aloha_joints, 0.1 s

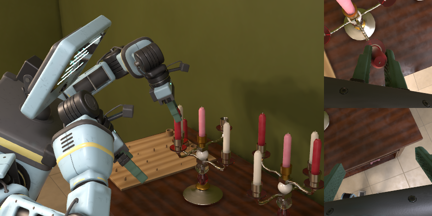R joints 123 45 -43 136 -87 110 -114, 401 -179 354, 54 20 -82, 34 -94 0, 110. L joints 146 39 -84 107 -86 97 67, 517 168 338, 38 0 -93, -3 -100 -1, 20. Torso joints 350. Base. Camera 493 -1256 928, -2 93 -37, 100 0 -4
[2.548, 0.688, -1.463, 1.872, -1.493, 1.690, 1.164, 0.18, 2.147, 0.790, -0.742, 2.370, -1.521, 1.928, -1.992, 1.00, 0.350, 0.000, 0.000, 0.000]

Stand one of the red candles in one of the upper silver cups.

[2.544, 0.689, -1.464, 1.875, -1.497, 1.688, 1.166, 0.11, 2.147, 0.790, -0.742, 2.370, -1.521, 1.928, -1.992, 1.00, 0.350, 0.000, 0.000, 0.000]
